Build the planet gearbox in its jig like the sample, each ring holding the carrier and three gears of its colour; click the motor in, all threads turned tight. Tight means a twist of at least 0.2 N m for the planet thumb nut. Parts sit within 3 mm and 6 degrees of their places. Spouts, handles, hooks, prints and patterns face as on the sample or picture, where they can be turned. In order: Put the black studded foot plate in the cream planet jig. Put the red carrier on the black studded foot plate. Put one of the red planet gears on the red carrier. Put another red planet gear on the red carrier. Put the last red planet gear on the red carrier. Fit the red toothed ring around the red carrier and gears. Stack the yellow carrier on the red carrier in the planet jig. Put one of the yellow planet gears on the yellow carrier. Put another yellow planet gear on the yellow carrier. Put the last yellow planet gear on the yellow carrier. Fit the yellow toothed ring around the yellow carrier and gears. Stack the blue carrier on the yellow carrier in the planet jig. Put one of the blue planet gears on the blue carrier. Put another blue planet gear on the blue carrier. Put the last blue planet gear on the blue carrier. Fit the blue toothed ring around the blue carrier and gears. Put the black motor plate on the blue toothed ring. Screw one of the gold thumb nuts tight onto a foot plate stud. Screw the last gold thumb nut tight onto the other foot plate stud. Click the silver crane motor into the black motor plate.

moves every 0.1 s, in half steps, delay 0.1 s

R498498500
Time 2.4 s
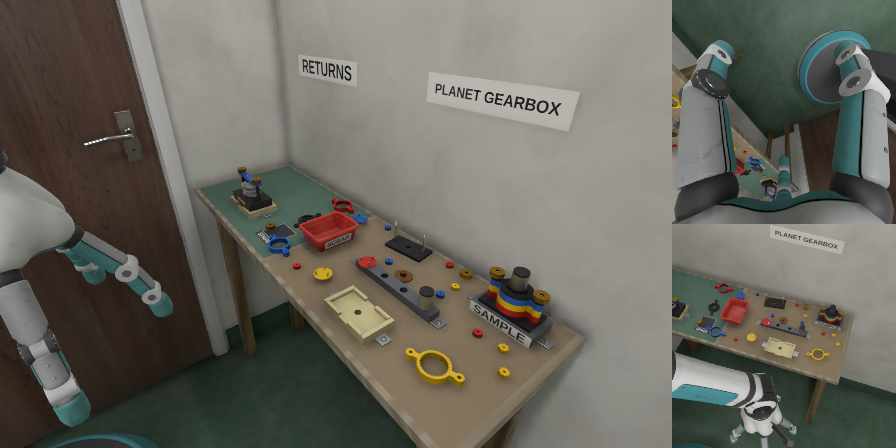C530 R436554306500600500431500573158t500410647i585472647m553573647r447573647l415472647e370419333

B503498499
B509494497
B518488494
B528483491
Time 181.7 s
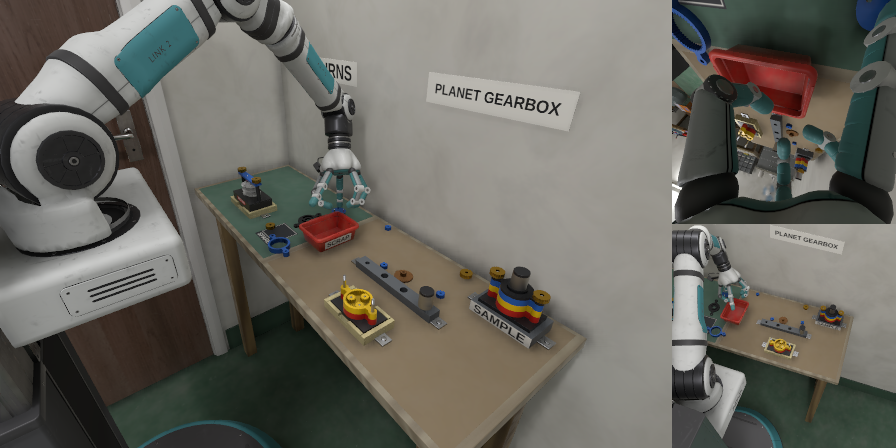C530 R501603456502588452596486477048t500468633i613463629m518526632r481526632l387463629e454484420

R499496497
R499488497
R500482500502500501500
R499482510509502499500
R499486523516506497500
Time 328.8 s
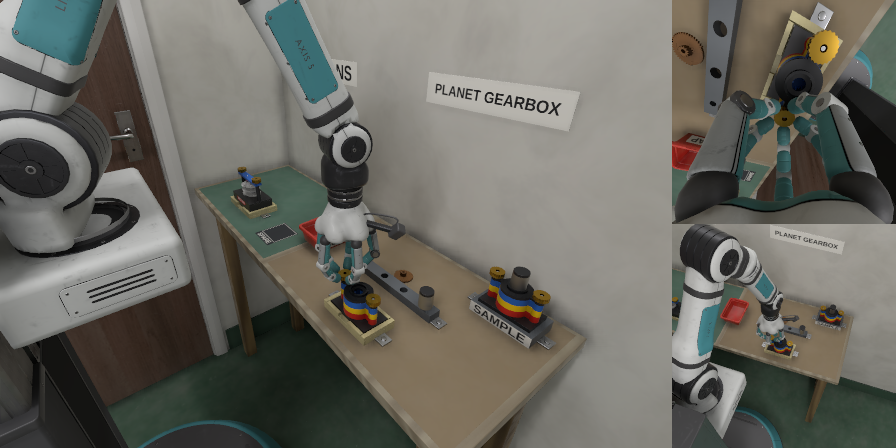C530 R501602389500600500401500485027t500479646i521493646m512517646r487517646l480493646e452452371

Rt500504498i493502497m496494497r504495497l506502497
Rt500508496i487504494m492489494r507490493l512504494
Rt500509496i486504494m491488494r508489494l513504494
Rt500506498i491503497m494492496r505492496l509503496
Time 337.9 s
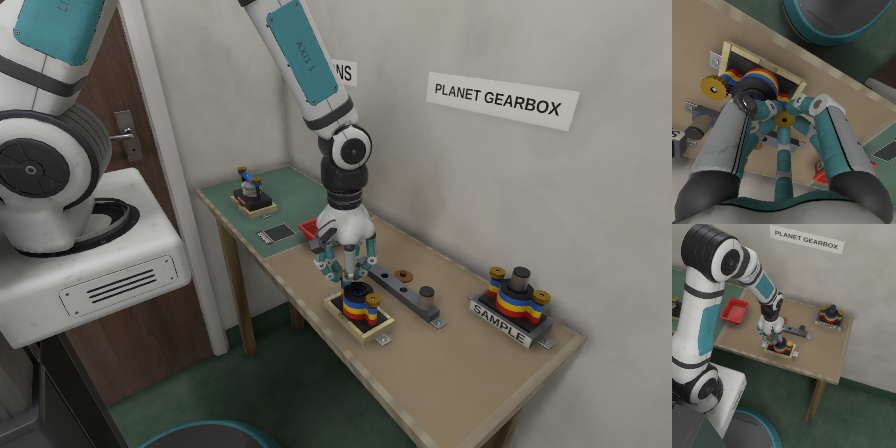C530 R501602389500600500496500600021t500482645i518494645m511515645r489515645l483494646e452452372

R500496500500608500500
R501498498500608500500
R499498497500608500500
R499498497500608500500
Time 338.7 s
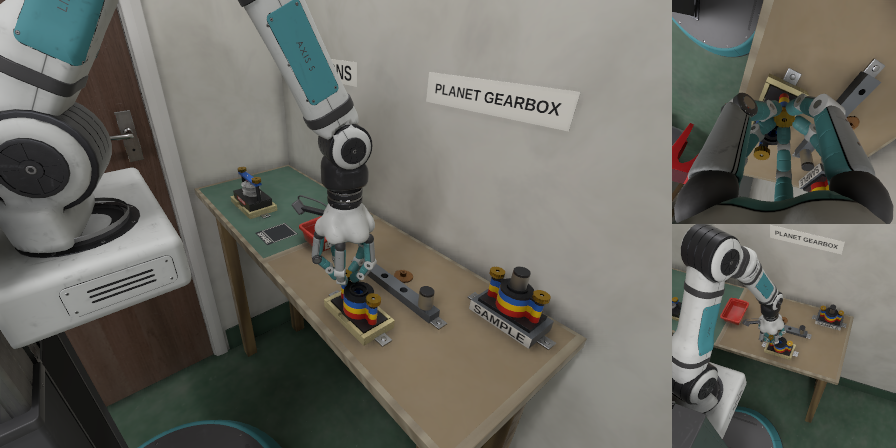C530 R501602389500600499599500511021t500482645i518494645m511515645r489515645l483494646e452452372

R499498497500608500500
R499498497500608500500
R501498498500608500500
R501496498500608500500
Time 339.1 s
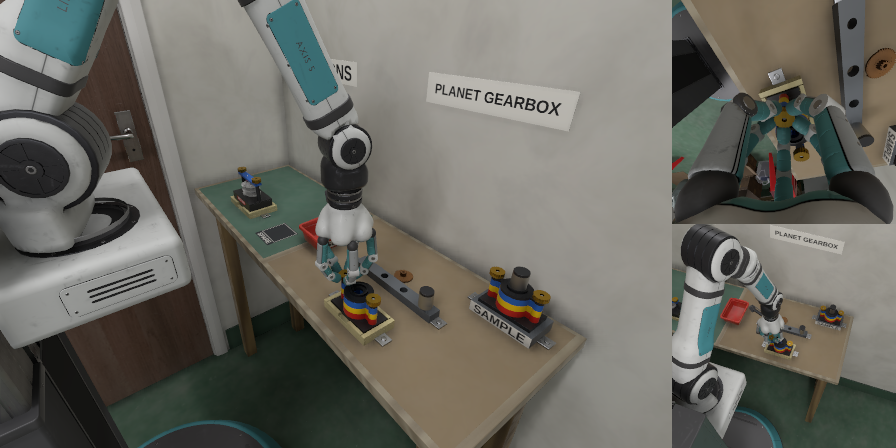C530 R501602389500600500570500429021t500482645i518494645m511515645r489515645l483494646e452452372

R499498497501608498500
R499498497501608498500l512506493
R499498497500608500500
R501498498500608500500
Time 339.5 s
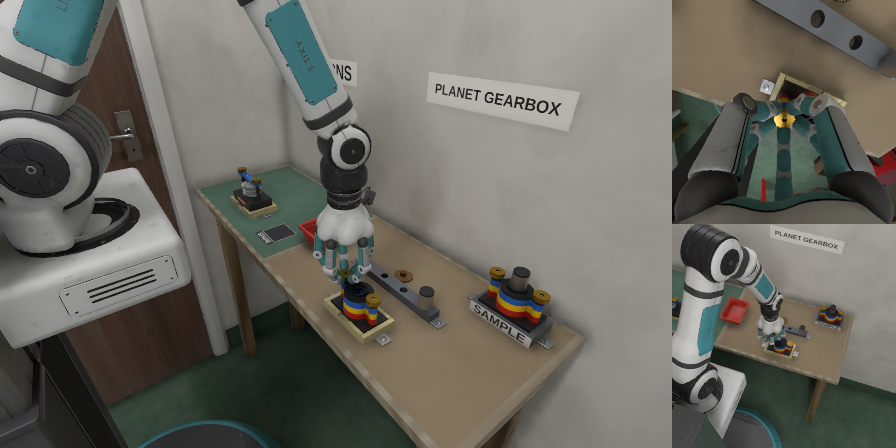C530 R501602389500600500499500400021t500482645i517494645m511515645r489515645l483494646e452452371

R501498498500608500500
R498498499500608500500
R499498497500598500500t500506497i492504495m494493495r505492495l509503495
R499494497498560499500t500502499i497501499m498498499r502498499l503501499
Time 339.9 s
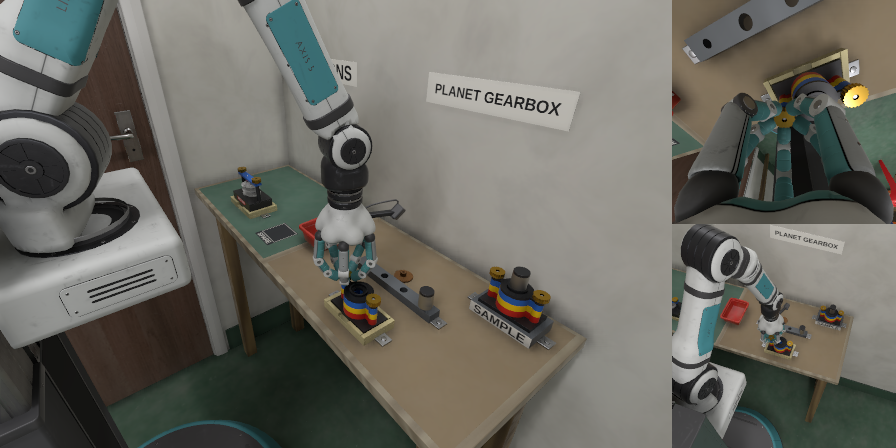C530 R502602389500600500435500424021t500482645i517494645m511515645r489515645l483495646e452452371

R501492498500512500500t500499500i501500500m500501500r499500500l499500500
R498494499500454500500r499500500
R498496499500412500500t500499500m500500499r499500500l499500500
R498498499500394500500i500499499m501500499r500501499
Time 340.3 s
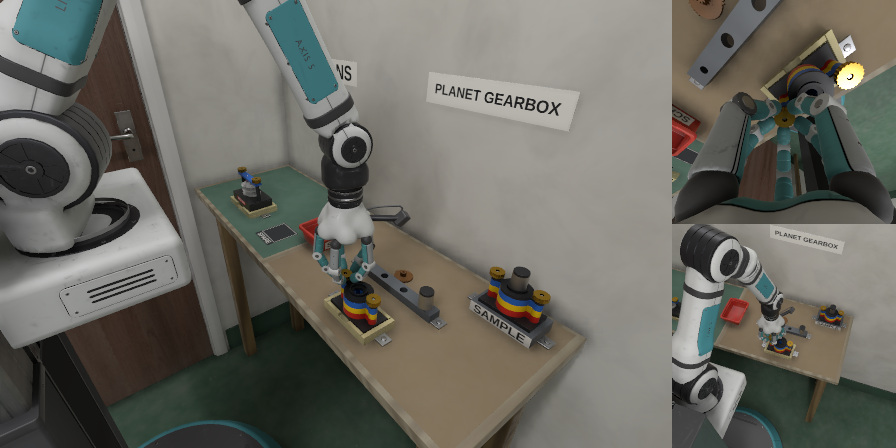C530 R502602389500600500415500447024t500481646i519494646m512517646r488516646l482494646e452452371

R499500497500392500500t500498500i501499500l499500500
R499500497502392501500m501501500r500501499
R499498497502392501500r500501500l499500499
R499498497500392500500
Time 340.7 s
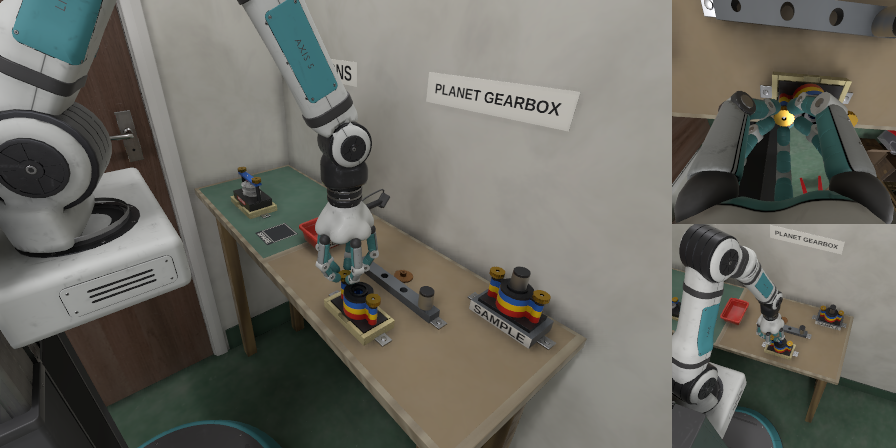C530 R501602389500600500486500401027t500479646i519493645m513517645r487517645l480494646e452452371

R499498497500392500500
R499500497500392500500
R499500497502392501500i501500500l499499500
R498498499502392501500
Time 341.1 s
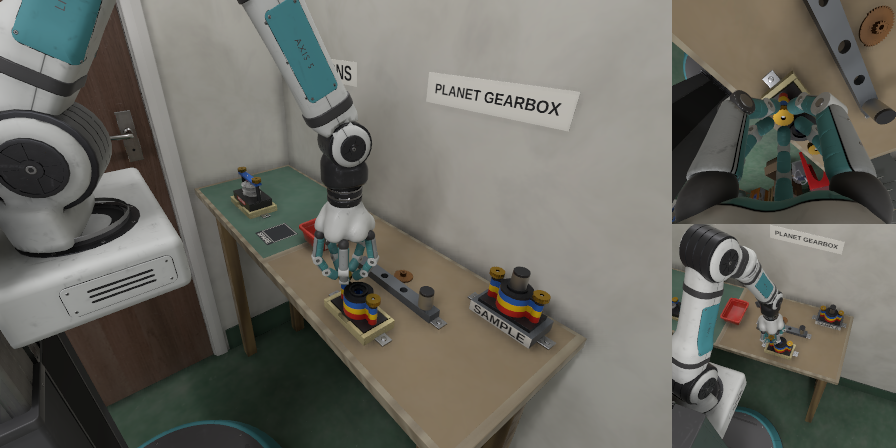C530 R502601389500600500561500421027t500479645i520493645m513518645r487518645l480494645e452452371

R501498498500392500500t500499500
R499498497500392500500t500498501i502500501m501501501r499501501l499500501
R498498499500392500500l498500501
R498498499500392500500r499501501
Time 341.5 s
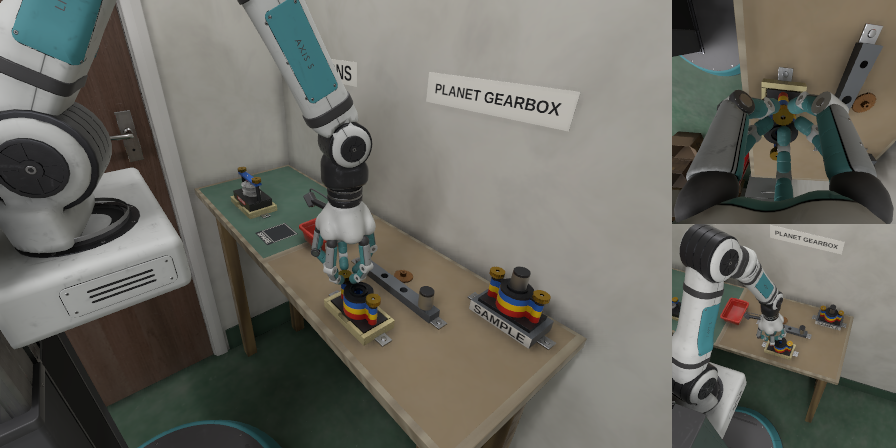C530 R502602389500600500598500478028t500478646i520493645m513518645r487518645l479493645e452452371

R499500497500392500500t500499500
R499500497500392500500t500499500i501499500r500501500
R499498497502392501500
R500498500502392501500r500501500
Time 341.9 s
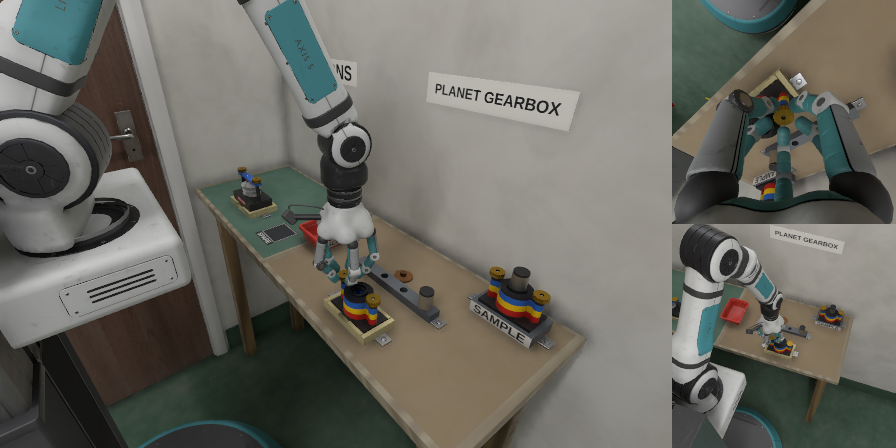C530 R501602389500600500578500563031t500477646i522493646m514519646r486519646l477493646e452452371

R501498498500392500500
R499498497500392500500
R499498497500392500500
R499498497500392500500
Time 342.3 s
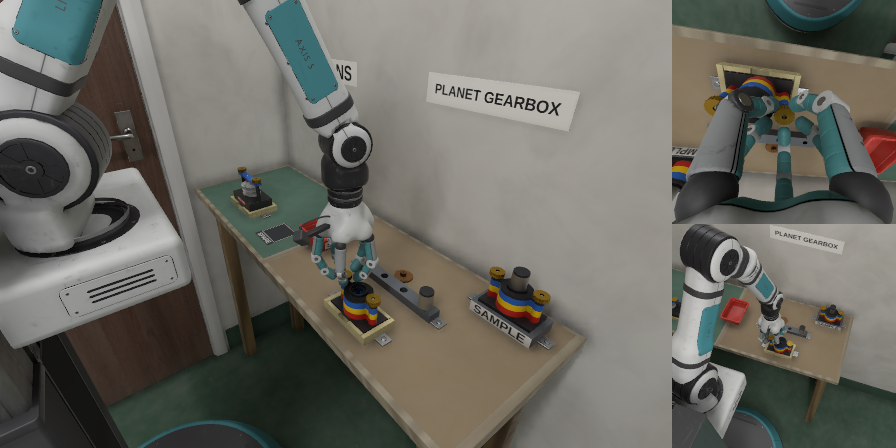C530 R502601389500600500509500600031t500476646i523492646m514519646r486519646l477493646e452452371

R498498499500392500500
R498498499500392500500
R499500497500392500500
R499500497502392501500
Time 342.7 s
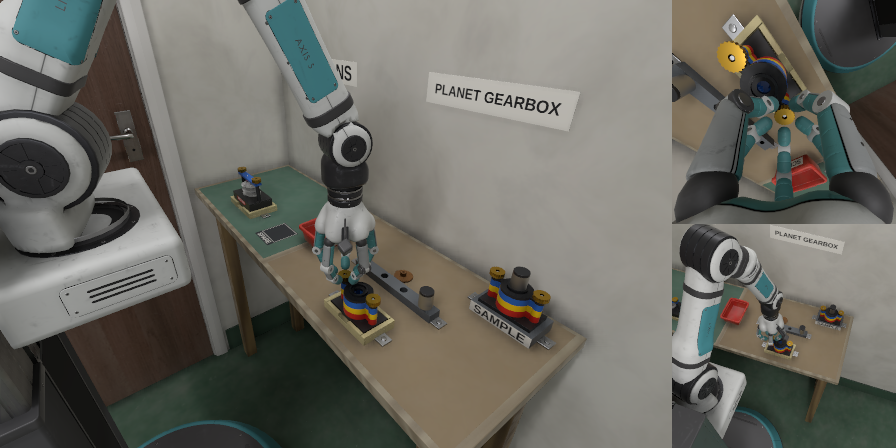C530 R501601389500600500435500576031t500476646i523492646m514519646r486519646l477493646e452452371

R499498497502392501500
R499498497500394500500
R498498499501404498500t500502500i499501500m499499500r501499500l502500500
R498502499502440501500t500504500i496502500m497497500r502496500l504501500
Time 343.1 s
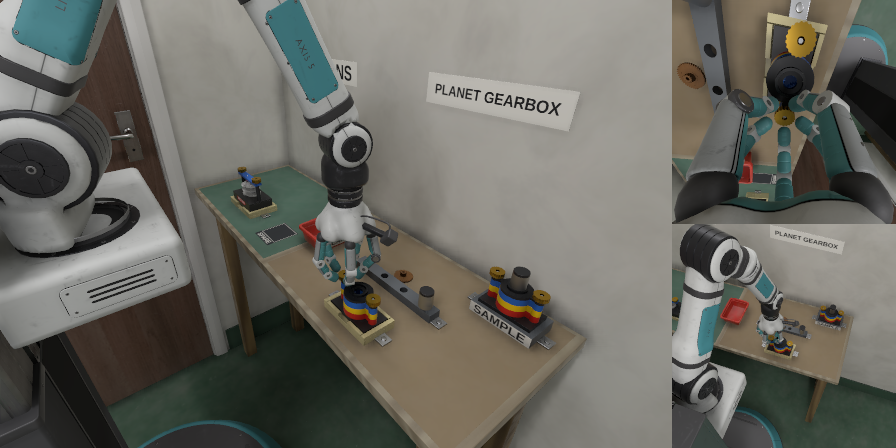C530 R502601389500600500401500517031t500476646i523492646m514519646r486519646l477493646e452452371

R499502497500478500500t500504500
R501502498t500504500i496501500m498497500r502497500l504501500
Rt500502499i496501498m498496498r503497498l504501498
Rt500505497i493502496m495493496r505493496l508502496
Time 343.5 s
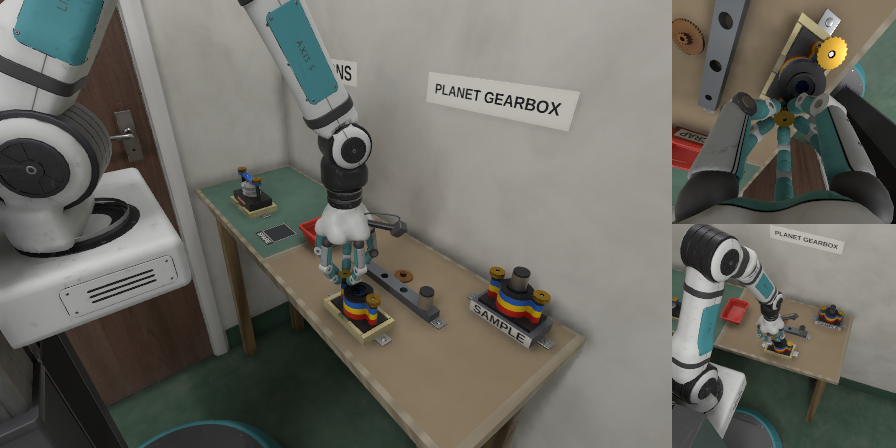C530 R501602389500600499402500481025t500480646i520494646m512517647r488517647l480494646e452452372

Rt500506496i491503494m494491494r506492494l509503494
Ri492503495r505492495l508503495
Rt500505498i493503496r505493496l507503496
Rm495493496
R499498497500532500500
